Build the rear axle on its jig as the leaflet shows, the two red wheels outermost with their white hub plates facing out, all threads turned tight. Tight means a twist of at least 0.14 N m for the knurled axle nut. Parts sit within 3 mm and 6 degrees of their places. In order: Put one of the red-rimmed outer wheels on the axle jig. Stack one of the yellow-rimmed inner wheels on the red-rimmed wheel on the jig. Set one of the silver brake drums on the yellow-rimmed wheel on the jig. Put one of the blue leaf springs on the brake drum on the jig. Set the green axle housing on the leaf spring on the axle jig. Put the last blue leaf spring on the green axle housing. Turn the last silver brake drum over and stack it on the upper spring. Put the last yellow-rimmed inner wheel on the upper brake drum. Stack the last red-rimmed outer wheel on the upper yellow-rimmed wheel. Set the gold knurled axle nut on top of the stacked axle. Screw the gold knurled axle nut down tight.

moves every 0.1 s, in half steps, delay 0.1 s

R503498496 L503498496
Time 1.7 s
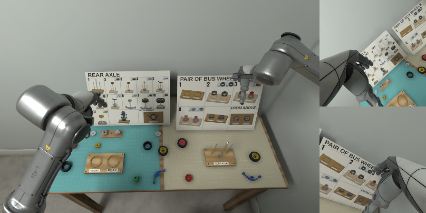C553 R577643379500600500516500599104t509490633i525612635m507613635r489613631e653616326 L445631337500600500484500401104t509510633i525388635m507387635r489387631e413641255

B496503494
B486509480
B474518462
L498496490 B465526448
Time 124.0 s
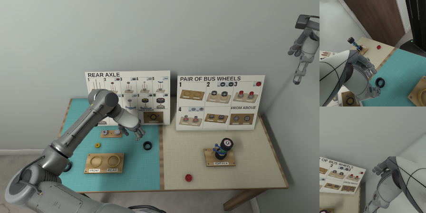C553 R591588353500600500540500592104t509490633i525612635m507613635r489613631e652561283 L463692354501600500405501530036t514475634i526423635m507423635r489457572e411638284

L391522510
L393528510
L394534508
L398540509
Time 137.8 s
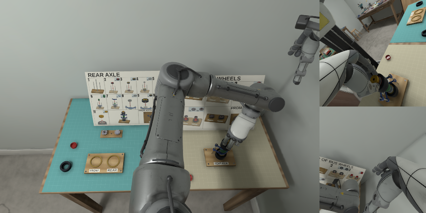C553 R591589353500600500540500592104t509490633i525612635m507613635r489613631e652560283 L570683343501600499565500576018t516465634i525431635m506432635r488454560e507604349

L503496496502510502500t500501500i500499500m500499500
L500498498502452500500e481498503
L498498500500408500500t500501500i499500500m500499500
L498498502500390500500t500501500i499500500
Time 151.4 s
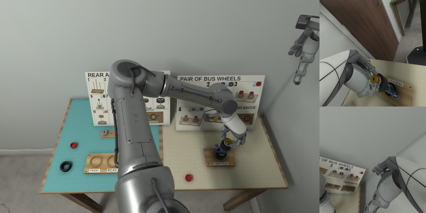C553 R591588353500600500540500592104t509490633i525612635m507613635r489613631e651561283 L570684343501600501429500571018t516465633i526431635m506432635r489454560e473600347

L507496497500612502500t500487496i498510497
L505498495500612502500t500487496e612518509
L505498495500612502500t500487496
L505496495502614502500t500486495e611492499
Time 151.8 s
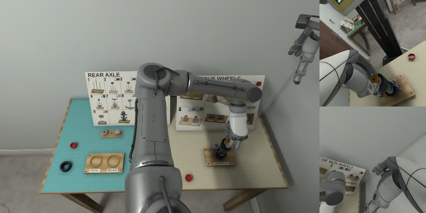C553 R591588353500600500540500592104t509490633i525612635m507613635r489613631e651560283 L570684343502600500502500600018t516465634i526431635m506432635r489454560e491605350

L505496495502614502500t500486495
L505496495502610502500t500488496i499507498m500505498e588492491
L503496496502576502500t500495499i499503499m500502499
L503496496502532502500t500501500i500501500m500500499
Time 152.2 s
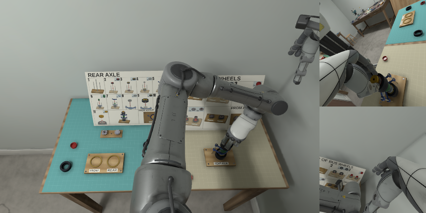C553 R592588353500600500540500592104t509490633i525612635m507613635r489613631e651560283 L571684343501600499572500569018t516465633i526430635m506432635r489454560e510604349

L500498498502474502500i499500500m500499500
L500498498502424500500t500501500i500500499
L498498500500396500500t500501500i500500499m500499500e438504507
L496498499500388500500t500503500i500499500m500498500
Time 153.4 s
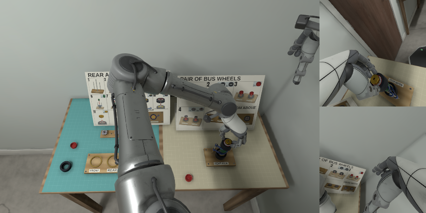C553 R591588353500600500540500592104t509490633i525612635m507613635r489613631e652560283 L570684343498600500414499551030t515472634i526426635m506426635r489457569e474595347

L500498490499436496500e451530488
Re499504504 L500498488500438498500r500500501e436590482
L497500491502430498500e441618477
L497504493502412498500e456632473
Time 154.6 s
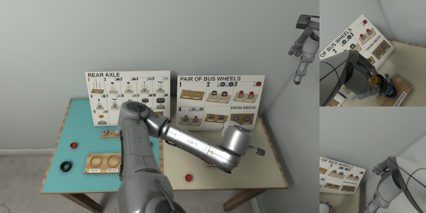C553 R592589353500600500540500592104t509490633i525612635m507613635r489613631e651561283 L570683342501600499468500405023t515469634i526430635m506431635r489457571e474637339

Li500501500m500501500
L501498496t500491498i499503499m500503498r500500497
L501498496500502502500t501486496i499507498m500506497
L501498496500536502500t501486496m500507497r500500497e467470503
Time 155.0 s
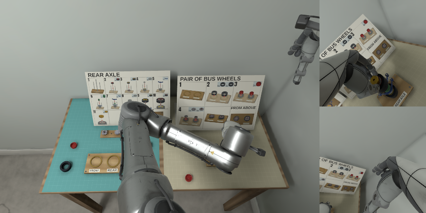C553 R591588353500600500540500592104t509490633i525612635m507613635r489613631e651561283 L570683342500600500468500405020t516467634i525431635m506432635r489457570e475637340

L500498498500580500500t501485496i499509497m500508497r500500497
L498498500500606500500t501486496r500500497
L498498500500612498500t501485496r500500497e433412502
L500498498498612498500t501486496r500499497
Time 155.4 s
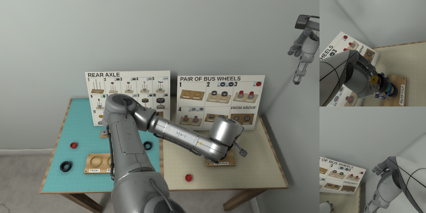C553 R591588353500600500540500592104t509490633i525612635m507613635r489613631e652561283 L570684342498600500421499439018t516466634i526432635m506433635r489457566e464628340

L500498498498608500500t501486496r500499497
L500498500498596498500t501486496r500499497
L500498500496580497500t501486496r500499497
L500498502498570500500t501486496
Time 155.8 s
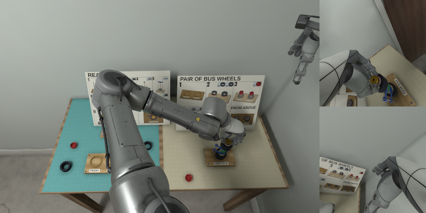C553 R592588353500600500540500592104t509490633i525612635m507613635r489613631e652561283 L570684343499600501400499508018t516466634i526432635m506433634r489455562e462605343

L502498502500572500500t501486496r500499499e552468516
L502498502500580500500t500486496r500498499
L502498500498586500500t500487496
L504498499498596502500t500487496
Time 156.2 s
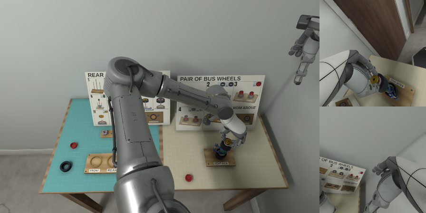C553 R591588353500600500540500592104t509490633i525612635m507613635r489613631e651561283 L570684343500600501419500559018t516466634i526432635m507433635r489454560e471597346

L504498499500606502500t500487496
L505498497500612502500t500487496e607530512
L505498497500614502500t500487496
L505498497500612502500t500487496e615510503
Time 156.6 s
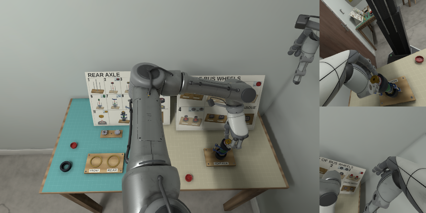C553 R591588353500600500540500592104t509490633i525612635m507613635r489613631e652560283 L570684343501600500484500599018t516466633i526431635m506432635r489453560e487604349

L505498497502612502500t500487496e611494499
L503496496502614502500t500487496
L503496496502608502500t500489497i498508498m500506498e580492492
L503498496502574502500t500496499i499503499m500503499
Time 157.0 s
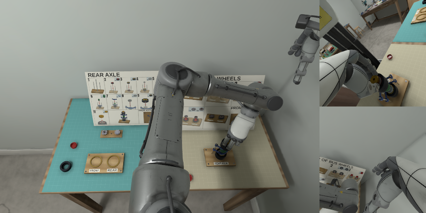C553 R591588353500600500540500592104t509490633i525612635m507613635r489613631e652560283 L570684343501600499561500580018t516466633i526432635m506432635r489453560e507604349

L503498496502528502500t500501500i500499500m500500499
L500498498502468502500m500499500
L500498500502418502500t500501500e463504504
L498498500500392500500t500501500i500500499m500499500
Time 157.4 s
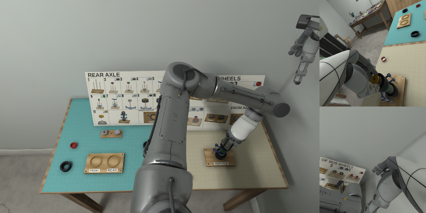C553 R592588353500600500540500592104t509490633i525612635m507613635r489613631e651560283 L571684342500600500564500577021t516467634i526429635m507431635r489453560e511604349

L498498500500388500500t500503500i500498500m500498500e418498506
L496496499500388498500i500497500m500497500
L496496499500386498500e401494497
L496496497498386498500t500501500i500499500m500498500r500501502e398484493
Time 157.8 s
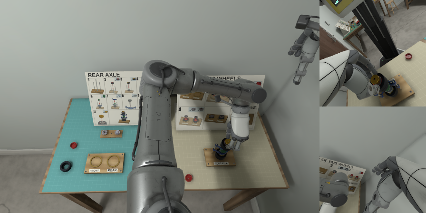C553 R592588353500600500540500592104t509490633i525612635m507613635r489613631e651561283 L571684343499600501488499599026t515470634i526427635m507428635r489453560e495603350

L496498497498388498500t500502500m500498500r500503506
L496500497500398498500i499500500r500503507e423468486
L498496498501410496500r500502507e449452488
L500498498501420496500r500501505e471438490
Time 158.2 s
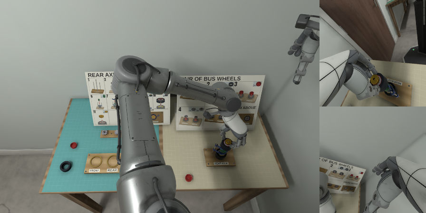C553 R591588353500600500540500592104t509490633i525612635m507613635r489613631e651561283 L570684343498600500422498562029t515472634i526426635m507426635r489456566e477597348

L499498494500430498500r500500504e473470490
L500496490500438498500e447534488
Re502498502 L500498490501440496500t500501500e434592484
L497500493501430496500e441618477
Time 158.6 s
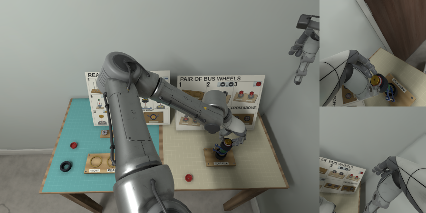C553 R592588353500600500540500592104t509490633i525612635m507613635r489613631e651561283 L570683343498600500401498517030t515472634i525426635m507426635r489456571e469592346

L499502494502412498500
L501498496502396498500
L503498496502390498500
L505498497504388499500t500499500i500502500m500502500
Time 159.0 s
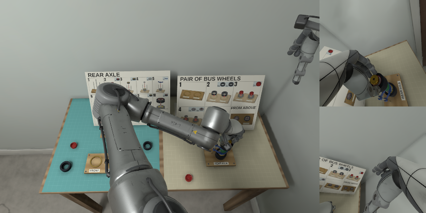C553 R591588353500600500540500592104t509490633i525612635m507613635r489613631e652560283 L569684342499600498412499453031t515473634i525426635m507426635r489456571e460616341

L505498495504386501500t501496500i500504500m500504500
L503498494504402501500t501492501i500504500m500504500
L503498496504446501500t500497501i500504500m500504500
Lt500497500i500504500m500504500
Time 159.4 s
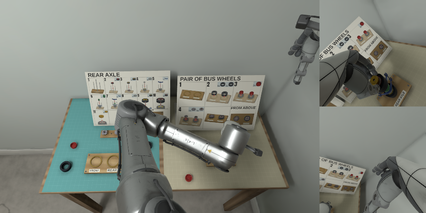C553 R592588353500600500540500592104t509490633i525612635m507613635r489613631e652560283 L570684342501600499465499406022t515468634i525430635m507430635r489456571e472635339

L498498498502498502500i500501500m500501500
Lt501490497i499503499m500502499r500500498
L501498496t501485496i499506498m500505498r500500497
L500498498500516500500t502477492i498511496m500510495r500500497
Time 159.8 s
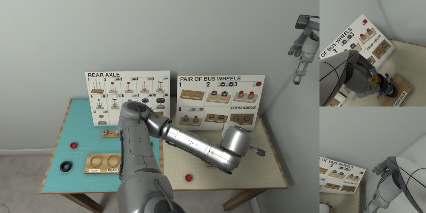C553 R591588353500600500540500592104t509490633i525612635m507613635r489613631e652560283 L570684342500600500468500405020t516467634i525431635m507431635r489456570e475637339

L500498498500558500500t503473489i498514495m499513494r500500497e449456504
L500498500500594500500t503471488i498514495m499513494r500500497
L498498500500610500500t503468486i498515495m500514494r500500497
L500498500500612498500t503468487r500500497e447406504
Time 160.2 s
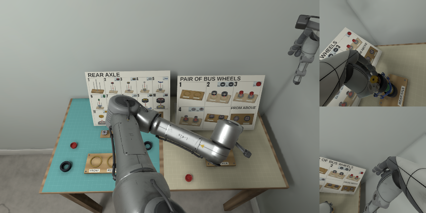C553 R591588353500600500540500592104t509490633i525612635m507613635r489613631e651561283 L570684342499600500428499430017t516465633i525432635m506432634r489456566e466629340

L500498500498610498500t503469487r500499497
L502498500498604498500t503469487r500499497
L502498500498590498500t503470487r500499497
L502498500498576500500t503470487i498514495m499513494r500499498
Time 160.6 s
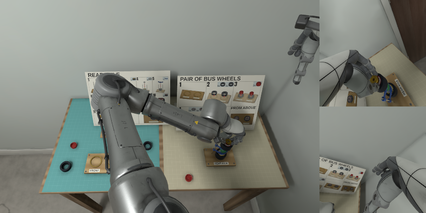C553 R591588353500600500540500592104t509490633i525612635m507613635r489613631e652561283 L569684343499600500400499501017t516465634i526432635m507432634r489455562e461608342

L502498502500570500500t503471488m499512495e560438519
L502498502500574500500t502472489i497514495r500498499e545506513
L504498499500582500500t502473489
L504496499498590502500t502474489
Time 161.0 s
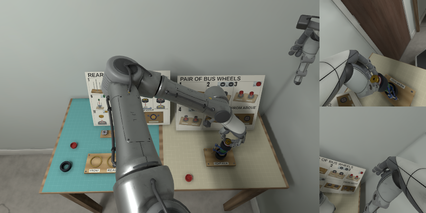C553 R592588353500600500540500592104t509490633i525612635m507613635r489613631e652561283 L570684343500600501415500553017t516464633i526431635m507432634r489454560e470596346

L504496499498602502500t502473489e586536517
L505498497500610502500t502473489i498516495
L505498495500612502500t502472488i498517494m500513494
L505496495500612502500t502472488e615518505
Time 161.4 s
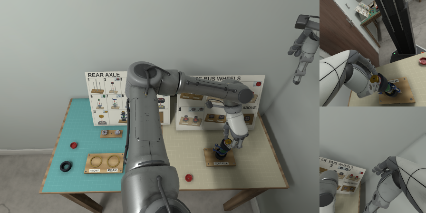C553 R592589353500600500540500592104t509490633i525612635m507613635r489613631e651561283 L570684343501600500473500596017t516464633i526431635m507432634r489453560e485603349

L505496495500614502500t502472488
L503498494502614502500t502472489i496516495e606490496
L503498494502612502500t502473489
L503496496502592502500t501484495i498509497m499507497e568490492
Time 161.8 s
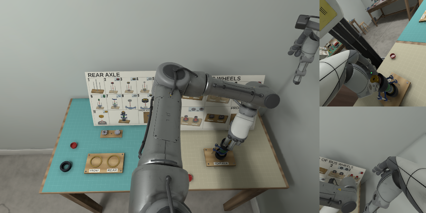C553 R591589353500600500540500592104t509490633i525612635m507613635r489613631e652560283 L571684343501600499552500585017t516464633i526431635m507432634r489453560e505605350

L501496496502552502500t500498500i501501500m500501500
L501498496502502502500t500501500i501500500m500499500
L500498498502448500500i501499500
L500498500500414500500t500500499m500499499e457506506
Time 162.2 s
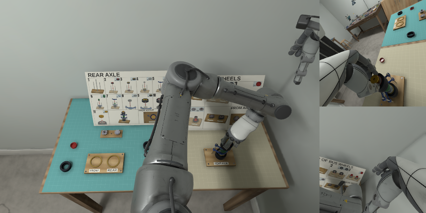C553 R592588353500600500540500592104t509490633i525612635m507613635r489613631e651560283 L571684342500600500571500570020t516467634i527430636m507431635r489453560e512603349

L498498500500402500500i500500499m500499500
L496498499500400500500t499504500i500497500m500496500e426498505
L496496499500400498500i499496499
L496496497498400498500m500498500
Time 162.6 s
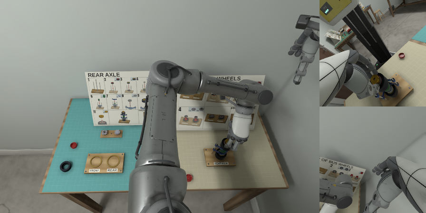C553 R592589353500600500540500592104t509490633i525612635m507613635r489613631e651561283 L571684343499600501508499600025t516468633i528427635m507428635r489453560e500603350

L496498497498400498500t500503500i499499500r500502505e410486494
L496498497500400498500i499501501m500500501r500503507
L498498498500400498500t500502501m500499501r500503507
L498498498500406498500r500501506e435460486
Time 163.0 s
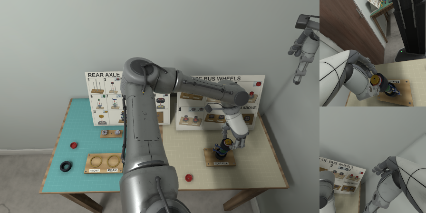C553 R591588353500600500540500592104t509490633i525612635m507613635r489613631e651561283 L570684343499600501439499579030t515472633i526426635m507427635r489456566e482599349

L498498498501420496500
L499498496501430496500r500500503
L499500492500436498500e455512489
L500498488500436498500e440580483
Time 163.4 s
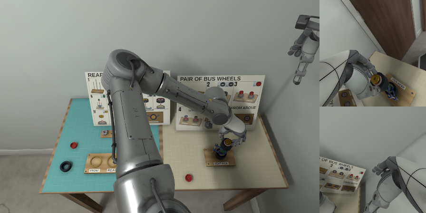C553 R591588353500600500540500592104t509490633i525612635m507613635r489613631e652560283 L570684343499600500406499533030t515473634i526426636m507426635r489456571e472591346

L499498492500432498500e437610476
L497500495502424498500t501496500i500504500m500504500e451612474
L499498496502412498500t501494500i500506500m500505500
L501500494503422496500m500506500
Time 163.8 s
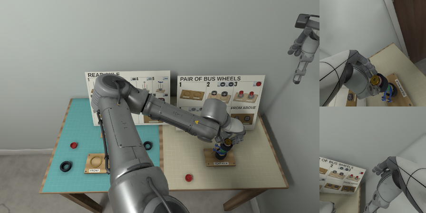C553 R591588353500600500540500592104t509490633i525612635m507613635r489613631e652560283 L569684343498600499402498481027t515471634i526428636m507428636r489456571e460608342

L502496498505456497500t501495500i500501500m500501500
L502498498t500498500
Lt501488496i499507498m499506497r500500499
Lt503475491i498514496m499512495r500500497
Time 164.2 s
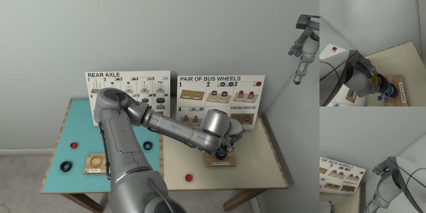C553 R591588353500600500540500592104t509490633i525612635m507613635r489613631e652560283 L570684342500600500411500455022t515468635i526430636m507430636r489456571e459620340

L500500498500518500500t504465484i497519493m499517492
L502500498500554502500t504467485r500500497
L502500498500578502500t504467486r500500497e515408522
L502498498500582500500t503468486m500515494r500500497
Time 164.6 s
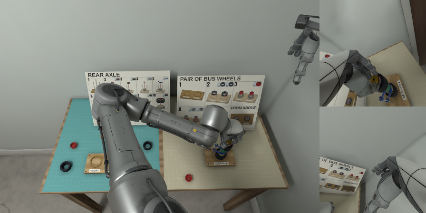C553 R591588353500600500540500592104t509490633i525612635m507613635r489613631e652560283 L569684342499600500402499479017t516465634i526432635m506433634r489456568e459616340

L502498500498578500500t503467486r500500497
Re500504502 L502498502500574500500t503467486r500499497e565410524
L502498502500570500500t503467486r500499497e552474516
L502498500500572502500t503467486i496518494r500499497
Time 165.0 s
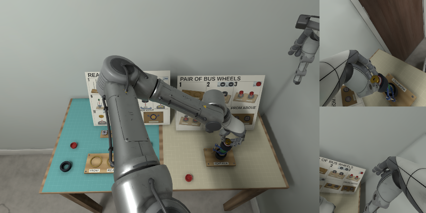C553 R592588353500600500540500592104t509490633i525612635m507613635r489613631e652561283 L570684343500600501406500534016t516465634i527432635m507433634r489456564e468595345

L503498496500582502500t503468486i496519493
L503498496498582500500t503468486r500499498
L503498496498564500500t503468486
L503498496500548502500t503468486r499498499
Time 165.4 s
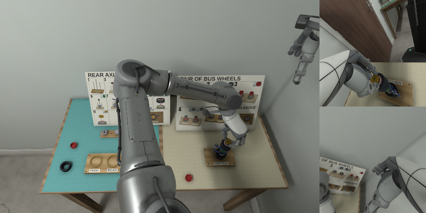C553 R591589353500600500540500592104t509490633i525612635m507613635r489613631e651561283 L570684343501600500438501578016t516465634i526431635m507434635r489455561e476600348

L501498496500540502500t503468486i496520493
L501498496500540502500t503468486e542506506
L501498496500538502500t503468486
L501498496500538502500t503468486m499513494
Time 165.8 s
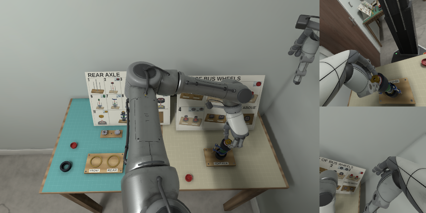C553 R591588353500600500540500592104t509490633i525612635m507613635r489613631e651561283 L570684343500600500463500593016t516465634i525431636m507434634r488453560e484603349

L501498496502540500500t503468486
L501498496502534500500t502468486i498521492
L499498496500518500500t502468486i498522492
Lt502468486m501510495
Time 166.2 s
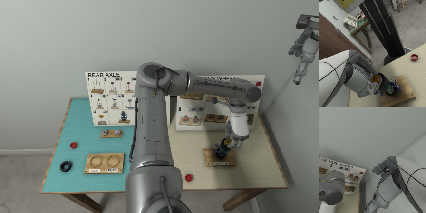C553 R592588353500600500540500592104t509490633i525612635m507613635r489613631e651561283 L571684343500600500487500599015t516465634i526430636m506437634r488453560e491605350

Lt502468486m501508496
Lt502468486
L496498497502504502500t502468486
L496498497502516502500t502468486
L494498497500526500500t502468486e528500500
